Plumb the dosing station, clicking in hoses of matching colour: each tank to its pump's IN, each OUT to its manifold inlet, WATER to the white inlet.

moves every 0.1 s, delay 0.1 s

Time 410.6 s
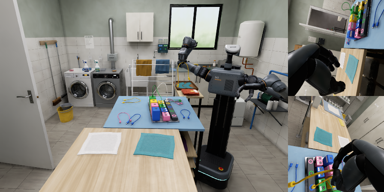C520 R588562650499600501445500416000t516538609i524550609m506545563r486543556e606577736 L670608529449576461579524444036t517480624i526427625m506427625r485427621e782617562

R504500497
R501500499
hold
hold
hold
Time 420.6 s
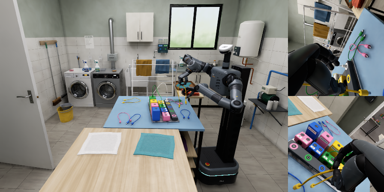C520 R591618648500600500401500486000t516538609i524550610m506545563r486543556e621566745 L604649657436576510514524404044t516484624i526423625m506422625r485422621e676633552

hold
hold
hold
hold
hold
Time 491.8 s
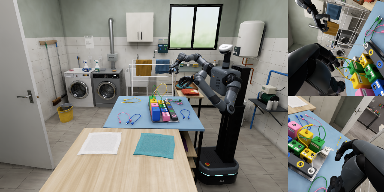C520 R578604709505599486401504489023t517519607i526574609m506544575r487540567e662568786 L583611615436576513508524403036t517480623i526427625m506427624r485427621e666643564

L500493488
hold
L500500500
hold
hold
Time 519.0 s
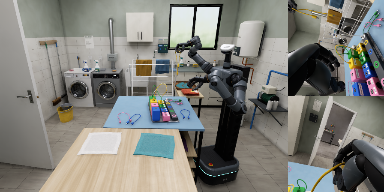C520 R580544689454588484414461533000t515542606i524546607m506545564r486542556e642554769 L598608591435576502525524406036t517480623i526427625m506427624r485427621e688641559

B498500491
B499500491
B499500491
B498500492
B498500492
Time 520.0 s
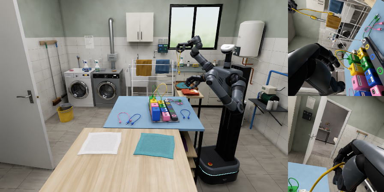C520 R584544698453587487416461539000t515542606i524546607m506545564r486542556e650554774 L595608599435576507519524405036t517480623i526427625m506427624r485427621e682641562

B499500493
B499500494
B499500494
B499500495
B499500495
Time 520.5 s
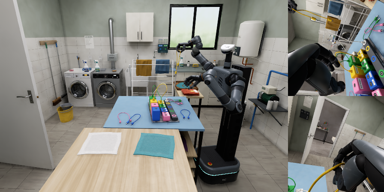C520 R585544702453587488417461541000t515542606i524546607m506545564r486542556e653554776 L594608602436576508516524404036t517480623i526427625m506427624r485427621e680641563

B499500495
B499500496
B499500497
B499500497
hold
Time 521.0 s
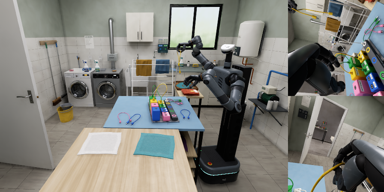C520 R586544704453587489418461542000t515542606i524546607m506545564r486542556e656554777 L593608605436576509515524404036t517480623i526427625m506427624r485427621e678641563

B500500498
hold
B500500499
B498500491
B495500474
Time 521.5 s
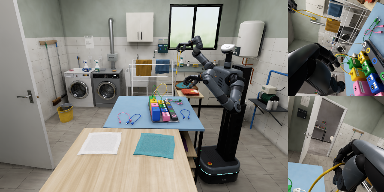C520 R586544705453587489418461543000t515542606i524546607m506545564r486542556e657554777 L593608605436576510514524404036t517480623i526427625m506427624r485427621e678641564

R502499502 L501499501 B492501455
L501499504 B489501443
B489501441
B490501448
B493500462
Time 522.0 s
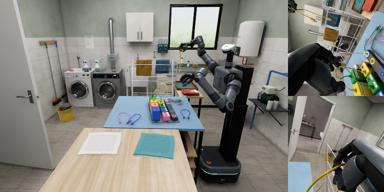C520 R597544726452587497426461556000t515542606i524546607m506545564r486542556e678554786 L588608627438576520498524403036t517480623i526427625m506427624r485427621e665641572

L499501496 B496500482
hold
R497501497 L499501497
hold
hold
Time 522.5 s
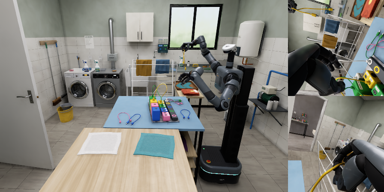C520 R603544734452587500431461561000t515542606i524546607m506545564r486542556e689554789 L587608636440576524491524403036t517480623i526427625m506427624r485427621e660641576

L501499501
hold
hold
hold
hold
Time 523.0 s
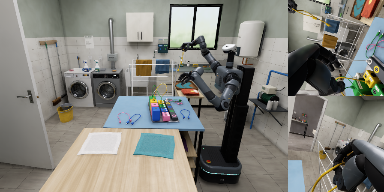C520 R603544734452587500430461561000t515542606i524546607m506545564r486542556e688554789 L587608636440576524492524403036t517480623i526427625m506427624r485427621e660641576

hold
R500500499
R499501496500499500500
R498502492500498499500
R497503488501496499500 L500501501t500501500i500499500m500499500r500499500
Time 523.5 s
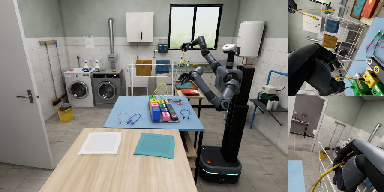C520 R603544734452587500430461560000t515542606i524546607m506545564r486542556e688554789 L587608636440576524492524403036t517480623i526427625m506427624r485427621e660641576

R495505483501495499500 L501504505500499500500
R494506479501494499500 L503509512500498500500t500502500m500498500r500498500
R493507476501493499500 L507517522500497500500i500499500m500499500
R492508472501492498500 L509524531500495500500t500502500i500498500m500498500r500498500
R491509467501491498500 L510528537500494500500
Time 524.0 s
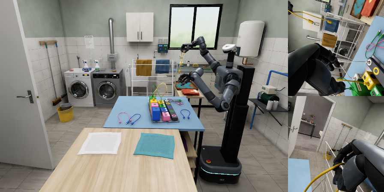C520 R600547724454589497424462552000t515542606i524546607m506545564r486542556e683553786 L588612642439576522494524403039t516481623i526426625m506425624r485425621e662643577

R490511464502490498500e484494487 L511530539500494499500t500502500i500498500m500498500r500498500
R488512461502488497500e483494485 L511530540500494499500e509516512
R488513459502488497500e480496484 L511530540501494500500t500502500i500499500m500499500r500498500e508516514
R488516459502488497500e478498483 L511530539500494500500i500499500m500499500e507515514
R489518461502489497500e479499483 L511530538500495500500e506514514
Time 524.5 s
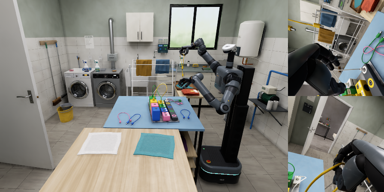C520 R595553706459591492414464537000t515542606i524546607m506545564r486542556e673550778 L593626660437576515505524403043t516483623i526423625m506423625r485423621e667651582

R490520465502490496500e481500484 L511529535500496500500
R490522468502491496500 L512529531500497500500
R492524472502492496500 L512526526
R493526476501493495500 L511524521
R494528482502494494500 L509518515
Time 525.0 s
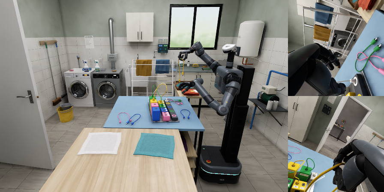C520 R590564686467594490407470518000t515542606i524546607m506545564r486542556e662551769 L599642679436576510513524404045t516484623i526423625m506422625r485422621e670658590

R495530486502496494500 L506512510
R496533489502497494500e490506493 L503506505
R497535491502498494500e491506494
R498536494502498494500e491508495
R498537497503499493500
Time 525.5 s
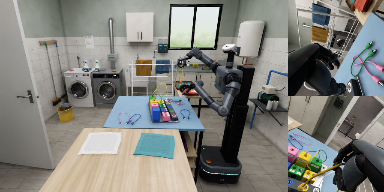C520 R588583677480598492402481509000t515542606i524546607m506545564r486542556e656554764 L602649685436576510513524404045t516484623i526423625m506422625r485422621e673660592

R499536498503499493500
R499534499502500494500
R499531499502500495500
R499528500502500495500
R500524500502500496500e495505497 L500500500500499500500
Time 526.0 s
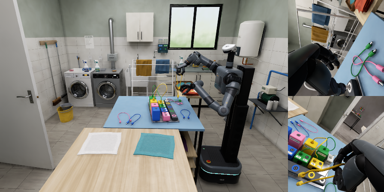C520 R587602676492600497401492507000t515542606i524546607m506545564r486542556e651560762 L602649685436576510513524404045t516484623i526423625m506422625r485422621e673660592

R500521500501500496500e496504497
R500517499501500497500e496504497
R500514500501500497500
R500510500501500498500
R500507500
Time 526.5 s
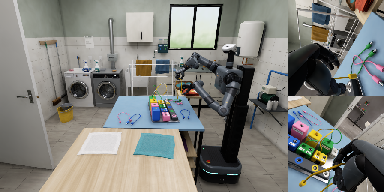C520 R587613676499600499400499507000t515542606i524546607m506545564r486542556e648563761 L602649685436576510514524404045t516484623i526423625m506422625r485422621e673660592

R500504500
hold
hold
hold
hold
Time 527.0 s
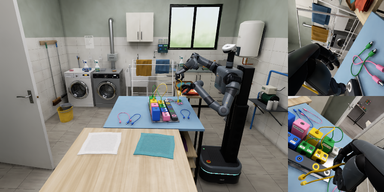C520 R587615676500600500400500507000t515542606i524546607m506545564r486542556e647564760 L602649685436576510514524404045t516484623i526423625m506422625r485422621e673660592

hold
hold
hold
hold
hold
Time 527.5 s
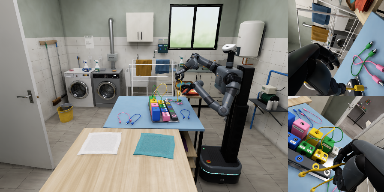C520 R587615676500600500400500507000t515542606i524546607m506545564r486542556e647564760 L602649685436576510514524404045t516484623i526423625m506422625r485422621e673660592

hold
hold
hold
hold
hold
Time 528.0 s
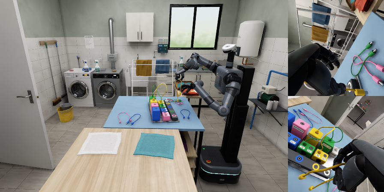C520 R587615676500600500400500507000t515542606i524546607m506545564r486542556e647564760 L602649685436576510514524404045t516484623i526423625m506422625r485422621e673660592

hold
hold
hold
hold
hold
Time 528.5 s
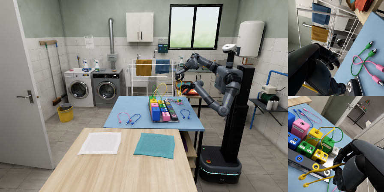C520 R587615676500600500400500507000t515542606i524546607m506545564r486542556e647564760 L602649685436576510514524404045t516484623i526423625m506422625r485422621e673660592

hold
hold
hold
hold
hold
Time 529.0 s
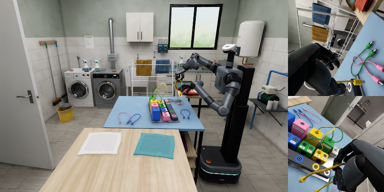C520 R587615676500600500400500507000t515542606i524546607m506545564r486542556e647564760 L602649685436576510514524404045t516484623i526423625m506422625r485422621e673660592

hold
hold
hold
hold
hold
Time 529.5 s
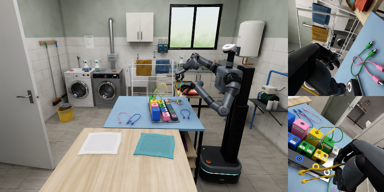C520 R587615676500600500400500507000t515542606i524546607m506545564r486542556e647564760 L602649685436576510514524404045t516484623i526423625m506422625r485422621e673660592

hold
hold
hold
hold
hold
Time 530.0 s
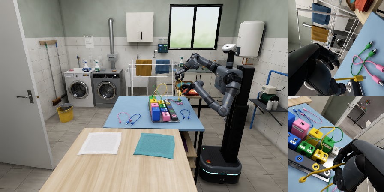C520 R587615676500600500400500507000t515542606i524546607m506545564r486542556e647564760 L602649685436576510514524404045t516484623i526423625m506422625r485422621e673660592

hold
hold
hold
hold
hold
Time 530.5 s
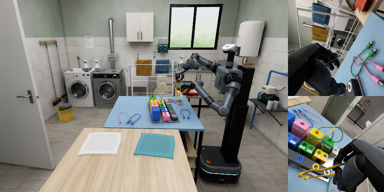C520 R587615676500600500400500507000t515542606i524546607m506545564r486542556e647564760 L602649685436576510514524404045t516484623i526423625m506422625r485422621e673660592

hold
hold
hold
hold
hold
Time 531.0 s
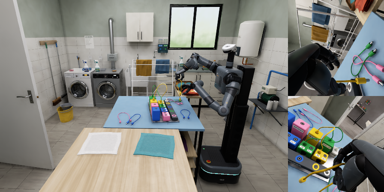C520 R587615676500600500400500507000t515542606i524546607m506545564r486542556e647564760 L602649685436576510514524404045t516484623i526423625m506422625r485422621e673660592

hold
hold
hold
hold
hold
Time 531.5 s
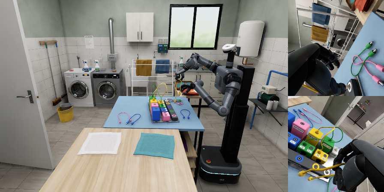C520 R587615676500600500400500507000t515542606i524546607m506545564r486542556e647564760 L602649685436576510514524404045t516484623i526423625m506422625r485422621e673660592

hold
hold
hold
hold
hold
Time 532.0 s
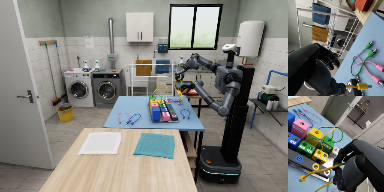C520 R587615676500600500400500507000t515542606i524546607m506545564r486542556e647564760 L602649685436576510514524404045t516484623i526423625m506422625r485422621e673660592

hold
hold
hold
hold
hold
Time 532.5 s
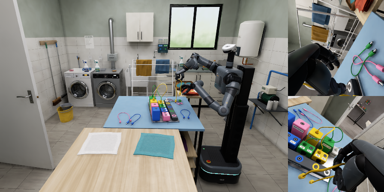C520 R587615676500600500400500507000t515542606i524546607m506545564r486542556e647564760 L602649685436576510514524404045t516484623i526423625m506422625r485422621e673660592

hold
hold
hold
hold
hold
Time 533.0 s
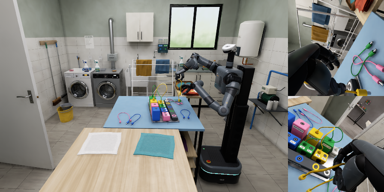C520 R587615676500600500400500507000t515542606i524546607m506545564r486542556e647564760 L602649685436576510514524404045t516484623i526423625m506422625r485422621e673660592

hold
hold
hold
hold
hold
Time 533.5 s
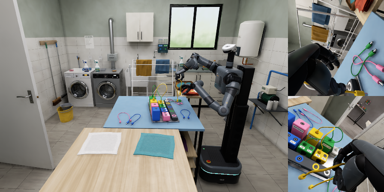C520 R587615676500600500400500507000t515542606i524546607m506545564r486542556e647564760 L602649685436576510514524404045t516484623i526423625m506422625r485422621e673660592

hold
hold
hold
hold
hold
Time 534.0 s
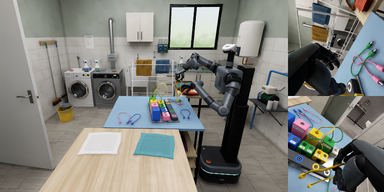C520 R587615676500600500400500507000t515542606i524546607m506545564r486542556e647564760 L602649685436576510514524404045t516484623i526423625m506422625r485422621e673660592

hold
hold
hold
hold
hold
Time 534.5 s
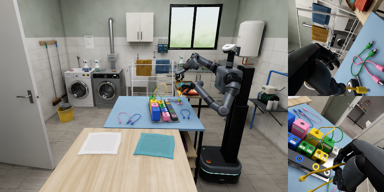C520 R587615676500600500400500507000t515542606i524546607m506545564r486542556e647564760 L602649685436576510514524404045t516484623i526423625m506422625r485422621e673660592

hold
hold
hold
hold
hold
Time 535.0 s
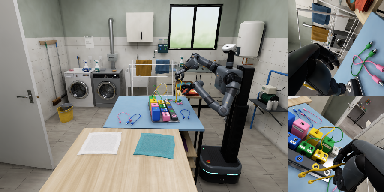C520 R587615676500600500400500507000t515542606i524546607m506545564r486542556e647564760 L602649685436576510514524404045t516484623i526423625m506422625r485422621e673660592

hold
hold
hold
hold
hold
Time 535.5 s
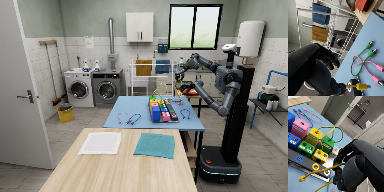C520 R587615676500600500400500507000t515542606i524546607m506545564r486542556e647564760 L602649685436576510514524404045t516484623i526423625m506422625r485422621e673660592

hold
hold
hold
hold
hold
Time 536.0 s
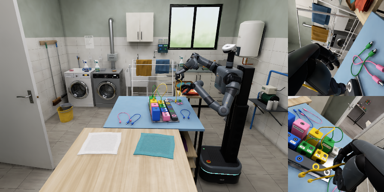C520 R587615676500600500400500507000t515542606i524546607m506545564r486542556e647564760 L602649685436576510514524404045t516484623i526423625m506422625r485422621e673660592

hold
hold
hold
hold
hold
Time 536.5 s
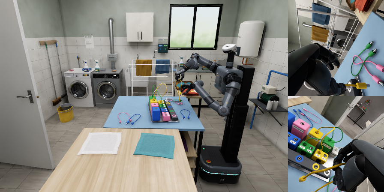C520 R587615676500600500400500507000t515542606i524546607m506545564r486542556e647564760 L602649685436576510514524404045t516484623i526423625m506422625r485422621e673660592

hold
hold
hold
hold
hold
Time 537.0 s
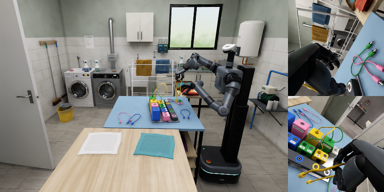C520 R587615676500600500400500507000t515542606i524546607m506545564r486542556e647564760 L602649685436576510514524404045t516484623i526423625m506422625r485422621e673660592

hold
hold
hold
hold
hold
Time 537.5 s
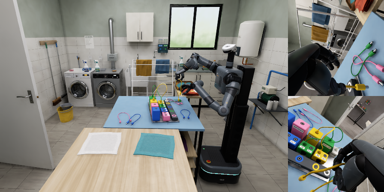C520 R587615676500600500400500507000t515542606i524546607m506545564r486542556e647564760 L602649685436576510514524404045t516484623i526423625m506422625r485422621e673660592

hold
hold
hold
hold
hold
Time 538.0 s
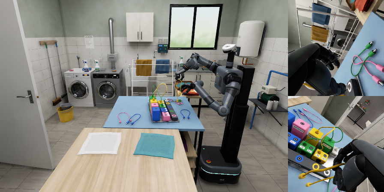C520 R587615676500600500400500507000t515542606i524546607m506545564r486542556e647564760 L602649685436576510514524404045t516484623i526423625m506422625r485422621e673660592

hold
hold
hold
hold
hold
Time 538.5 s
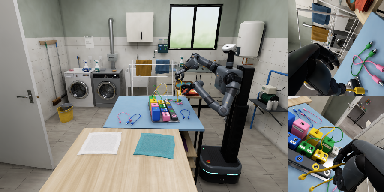C520 R587615676500600500400500507000t515542606i524546607m506545564r486542556e647564760 L602649685436576510514524404045t516484623i526423625m506422625r485422621e673660592

hold
hold
hold
hold
hold
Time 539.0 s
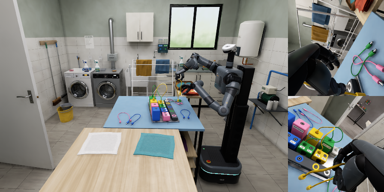C520 R587615676500600500400500507000t515542606i524546607m506545564r486542556e647564760 L602649685436576510514524404045t516484623i526423625m506422625r485422621e673660592

hold
hold
hold
hold
hold
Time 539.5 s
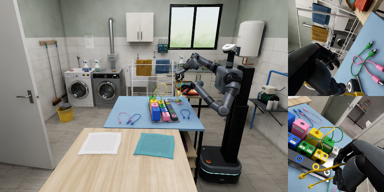C520 R587615676500600500400500507000t515542606i524546607m506545564r486542556e647564760 L602649685436576510514524404045t516484623i526423625m506422625r485422621e673660592

hold
hold
hold
hold
hold
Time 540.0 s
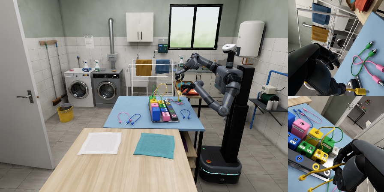C520 R587615676500600500400500507000t515542606i524546607m506545564r486542556e647564760 L602649685436576510514524404045t516484623i526423625m506422625r485422621e673660592

hold
hold
hold
hold
hold
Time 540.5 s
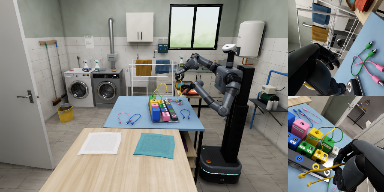C520 R587615676500600500400500507000t515542606i524546607m506545564r486542556e647564760 L602649685436576510514524404045t516484623i526423625m506422625r485422621e673660592

hold
hold
hold
hold
hold
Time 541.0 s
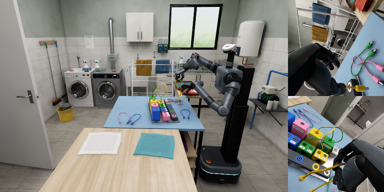C520 R587615676500600500400500507000t515542606i524546607m506545564r486542556e647564760 L602649685436576510514524404045t516484623i526423625m506422625r485422621e673660592

hold
hold
hold
hold
hold
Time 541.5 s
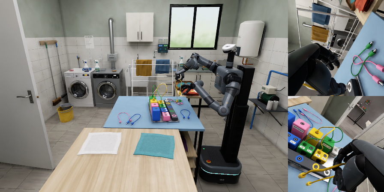C520 R587615676500600500400500507000t515542606i524546607m506545564r486542556e647564760 L602649685436576510514524404045t516484623i526423625m506422625r485422621e673660592

hold
hold
hold
hold
hold
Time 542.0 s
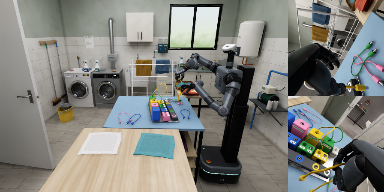C520 R587615676500600500400500507000t515542606i524546607m506545564r486542556e647564760 L602649685436576510514524404045t516484623i526423625m506422625r485422621e673660592

hold
hold
hold
hold
hold
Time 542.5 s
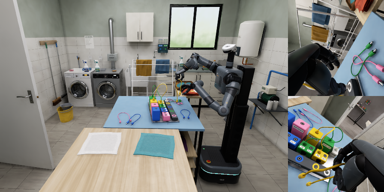C520 R587615676500600500400500507000t515542606i524546607m506545564r486542556e647564760 L602649685436576510514524404045t516484623i526423625m506422625r485422621e673660592

hold
hold
hold
hold
hold
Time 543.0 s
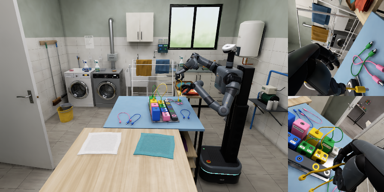C520 R587615676500600500400500507000t515542606i524546607m506545564r486542556e647564760 L602649685436576510514524404045t516484623i526423625m506422625r485422621e673660592

hold
hold
hold
hold
hold
